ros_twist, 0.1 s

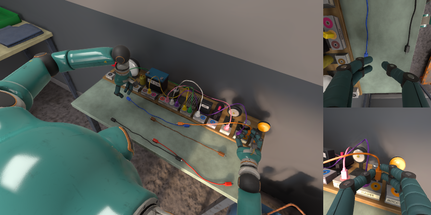R 565 -385 83, 98 18 -7, 19 -96 19, 8, tips 0 -11 145, 12 14 146, -12 15 147. L 453 218 104, 1 9 -100, -99 11 0, 19, tips 0 19 146, 12 -18 147, -12 -18 147. Base. Camera 12 -221 729, 57 29 -77, 50 -86 5

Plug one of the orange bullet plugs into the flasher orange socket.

right_twist: {linear: {x: -0.001, y: 0.000, z: -0.020}, angular: {x: 0.11, y: 0.06, z: 0.00}}
right_gripper: {position: 0.000}
right_thumb: {thumb_x: 0.000, thumb_y: 0.000, thumb_z: 0.000}
right_index: {index_x: 0.000, index_y: 0.000, index_z: 0.000}
right_middle: {middle_x: 0.000, middle_y: 0.000, middle_z: 0.000}
left_twist: {linear: {x: 0.000, y: 0.000, z: 0.000}, angular: {x: 0.00, y: 0.00, z: 0.00}}
left_gripper: {position: 0.020}
left_thumb: {thumb_x: 0.000, thumb_y: 0.000, thumb_z: 0.000}
left_index: {index_x: 0.000, index_y: 0.000, index_z: 0.000}
left_middle: {middle_x: 0.000, middle_y: 0.000, middle_z: 0.000}
cmd_vel: {linear: {x: 0.000, y: 0.000}, angular: {z: 0.00}}
